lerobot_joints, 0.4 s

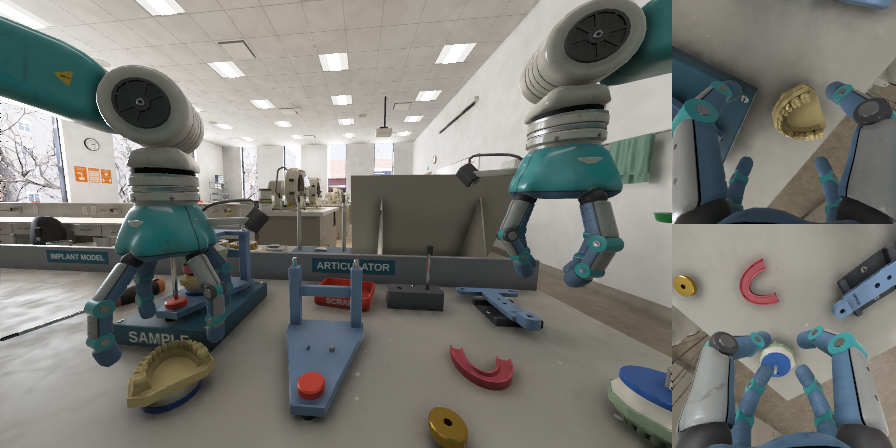R joints 96 75 -82 121 -75 82 -22, 394 -259 128, 0 0 -100, -7 -100 0, 38, tips 0 -25 123, 25 0 123, 0 26 123, -26 0 123. L joints 100 53 -92 112 -80 72 -42, 418 151 70, 0 -1 -100, -46 -89 1, 101, tips 0 57 123, 58 0 124, 0 -58 124, -57 0 123. Torso joints 387. Base. Camera 169 -6 201, 99 -7 -11, -7 -100 0
{"right_j1.pos": 96.2, "right_j2.pos": 75.1, "right_j3.pos": -82.5, "right_j4.pos": 120.8, "right_j5.pos": -75.4, "right_j6.pos": 82.3, "right_j7.pos": -21.6, "right_grip.pos": 30, "right_thumb_x.pos": 0.0, "right_thumb_y.pos": -25.2, "right_thumb_z.pos": 123.1, "right_index_x.pos": 25.3, "right_index_y.pos": 0.0, "right_index_z.pos": 122.7, "right_middle_x.pos": 0.0, "right_middle_y.pos": 25.8, "right_middle_z.pos": 123.2, "right_ring_x.pos": -25.7, "right_ring_y.pos": 0.0, "right_ring_z.pos": 123.5, "left_j1.pos": 99.7, "left_j2.pos": 53.2, "left_j3.pos": -92.1, "left_j4.pos": 111.8, "left_j5.pos": -79.8, "left_j6.pos": 72.4, "left_j7.pos": -41.6, "left_grip.pos": 80, "left_thumb_x.pos": 0.0, "left_thumb_y.pos": 56.9, "left_thumb_z.pos": 123.2, "left_index_x.pos": 57.7, "left_index_y.pos": 0.0, "left_index_z.pos": 123.6, "left_middle_x.pos": 0.0, "left_middle_y.pos": -57.7, "left_middle_z.pos": 123.6, "left_ring_x.pos": -57.3, "left_ring_y.pos": 0.0, "left_ring_z.pos": 123.4, "t1.pos": 386.7, "forward.pos": 0.0, "left.pos": 0.0, "turn_left.pos": 0.0}

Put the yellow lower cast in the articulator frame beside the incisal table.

{"right_j1.pos": 96.2, "right_j2.pos": 75.1, "right_j3.pos": -82.5, "right_j4.pos": 120.9, "right_j5.pos": -75.4, "right_j6.pos": 82.3, "right_j7.pos": -21.6, "right_grip.pos": 30, "right_thumb_x.pos": 0.0, "right_thumb_y.pos": -24.9, "right_thumb_z.pos": 123.1, "right_index_x.pos": 25.4, "right_index_y.pos": 0.0, "right_index_z.pos": 122.6, "right_middle_x.pos": 0.0, "right_middle_y.pos": 25.9, "right_middle_z.pos": 123.6, "right_ring_x.pos": -25.6, "right_ring_y.pos": 0.0, "right_ring_z.pos": 123.5, "left_j1.pos": 94.8, "left_j2.pos": 53.6, "left_j3.pos": -94.0, "left_j4.pos": 114.0, "left_j5.pos": -85.7, "left_j6.pos": 69.3, "left_j7.pos": -50.3, "left_grip.pos": 74, "left_thumb_x.pos": 0.0, "left_thumb_y.pos": 52.9, "left_thumb_z.pos": 123.8, "left_index_x.pos": 48.4, "left_index_y.pos": 0.0, "left_index_z.pos": 124.6, "left_middle_x.pos": 0.0, "left_middle_y.pos": -48.4, "left_middle_z.pos": 124.6, "left_ring_x.pos": -49.1, "left_ring_y.pos": 0.0, "left_ring_z.pos": 124.0, "t1.pos": 386.7, "forward.pos": 0.0, "left.pos": 0.0, "turn_left.pos": 0.0}
